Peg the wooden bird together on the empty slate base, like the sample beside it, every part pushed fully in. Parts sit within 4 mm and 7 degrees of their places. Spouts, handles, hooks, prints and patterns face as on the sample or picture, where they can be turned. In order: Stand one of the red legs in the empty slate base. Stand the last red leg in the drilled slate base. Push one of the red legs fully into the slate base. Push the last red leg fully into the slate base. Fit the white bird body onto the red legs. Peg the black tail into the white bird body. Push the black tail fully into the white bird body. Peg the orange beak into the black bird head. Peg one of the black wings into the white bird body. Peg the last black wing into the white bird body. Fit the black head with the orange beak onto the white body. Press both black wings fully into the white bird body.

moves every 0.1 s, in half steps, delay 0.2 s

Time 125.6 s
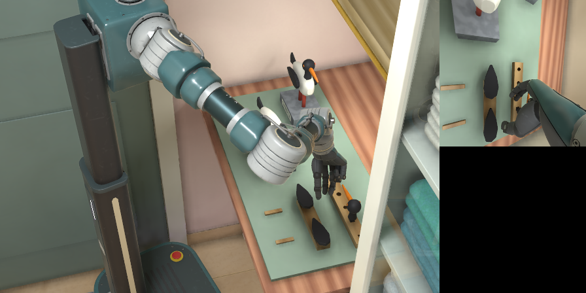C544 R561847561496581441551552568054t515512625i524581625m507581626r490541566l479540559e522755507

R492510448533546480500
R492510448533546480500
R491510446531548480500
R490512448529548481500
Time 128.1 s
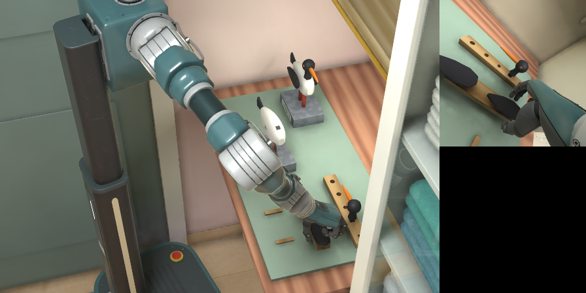C544 R559862538502600491597500524054t515512625i524581625m507581626r490541566l479540559e510746496

Rt500505500i500495500m500494500
Rt500504500i500495500m500494500
Rt500504500i500495500m500494500
Rt500500499i500495500m500499500
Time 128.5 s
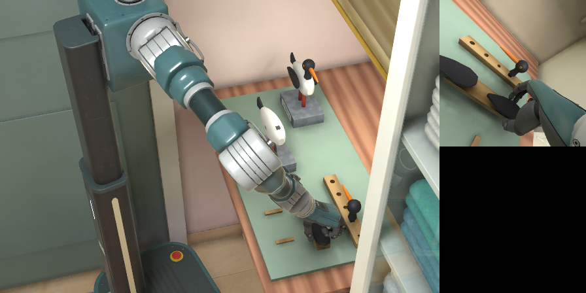C544 R559861538502600491597500524042t515518625i524575625m507575626r490541566l479540559e510746496

Ri500498500
Rt500507499i499499500m500496499
Rt501514498i499497499m499493498r500500497l500500498
Rt501517497i499494498m499492497
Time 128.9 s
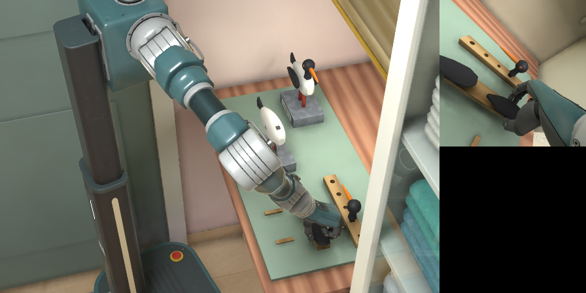C544 R559861538502600491597500524039t515518624i524571626m507572626r490541566l479540559e510746496

Rt501515497i499493498r500500497l501500497
Rm500491497r500500497
Rm500492498l501501498
Rr500500497l500500498
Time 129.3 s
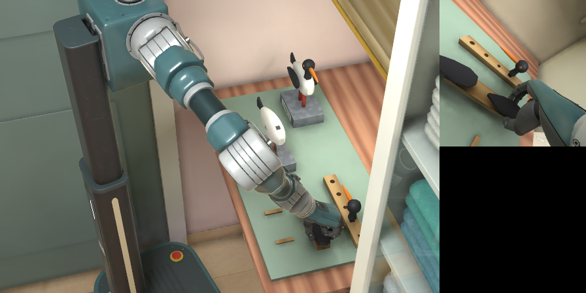C544 R559861538502600491597500524035t515521624i524571625m506571625r490541563l479540557e510746496

hold
R497482503r500501497l500500498
R497452503
R482432515503500490500t500515497r499501498l500501498
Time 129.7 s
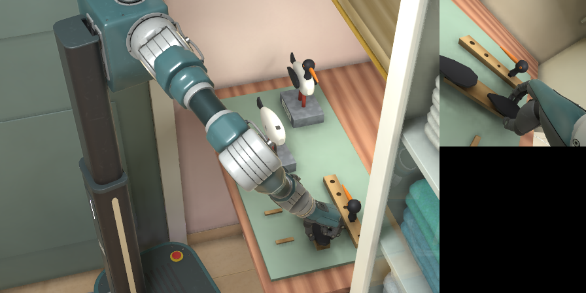C544 R559861538502600490597500524035t515521624i524571625m506571626r490540559l479540554e510746496

R458432536508498474500
R432448560513496459500
R423462576519496451500r500501499l500501499
R422474585521494446500
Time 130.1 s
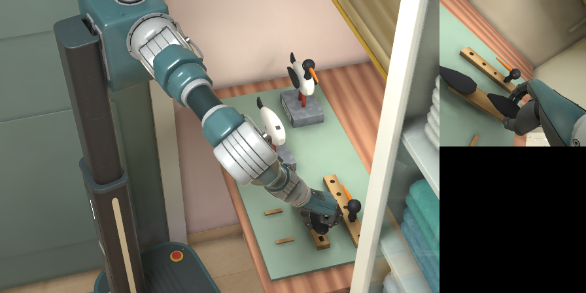C544 R556851541510599492597492524035t515521624i524571625m506571626r490541557l478541552e507739493

R426480590522494443500e520598527
R430486595522494443500
R433488598522494443500
R435492598520496444500
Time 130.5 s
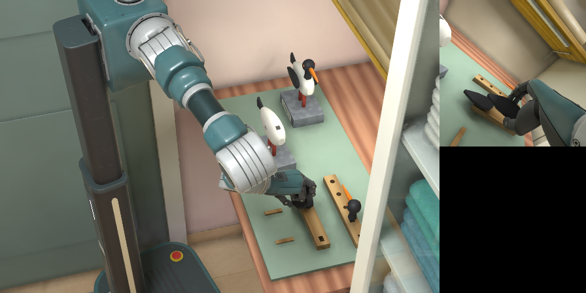C544 R543844557544589505586456524035t515521624i524571625m506571626r490542556l478542551e509750496

R438492599520496442500
R438492601522496441500e465634570
R440494600522494443500e443624565
R442496599520494444500e425612563
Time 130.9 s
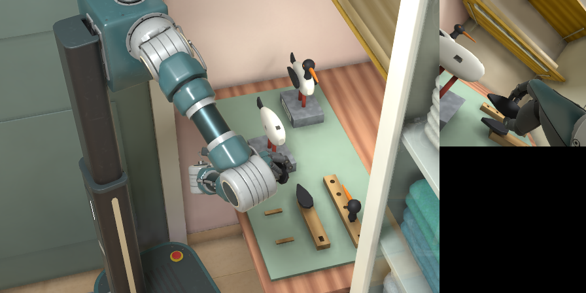C544 R532841577575564519561423518035t515521624i524571625m506571626r490542556l478542551e509777507

R446496598520496444500e416600568
R451494590518496449500e423582570
R460496574515496459500e439560562
R474498552511496471500e459540545
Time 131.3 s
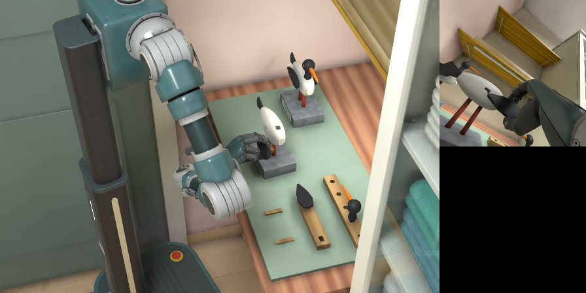C544 R521838597592527529526404507035t515521624i524571625m506571626r490542556l478542551e495801521

R484498533507498483500e474524528
R492500518503498490500e481512513
Re484504503
R497500503
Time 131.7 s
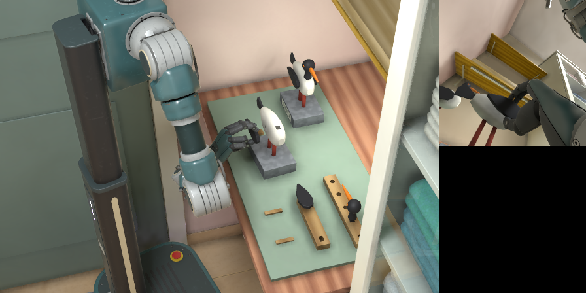C544 R515837609595503532504400499035t515521624i524571625m506571626r490542556l478542551e485810531

hold
hold
hold
hold
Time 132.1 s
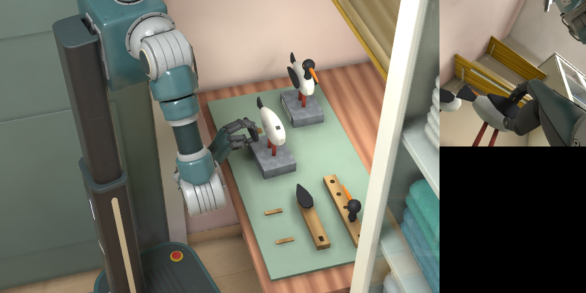C544 R515837610595501532502400499035t515521624i524571625m506571626r490542556l478542551e483811532

hold
R503498503503502497500e492504503
R506498506505502496500e487506507
R505500507506502498500e485506505
R501500504504500499500e486504503
Re485502499
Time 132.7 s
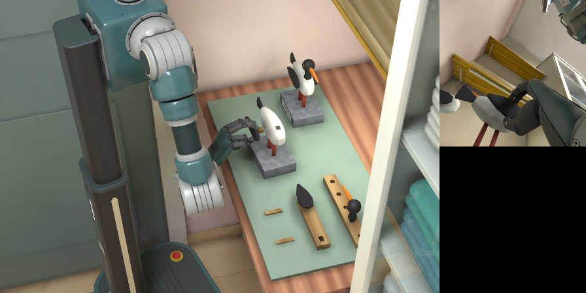C544 R516836610595499532500400496035t515521624i524571625m506571626r490542556l478542551e482812532

R500498500
hold
hold
hold
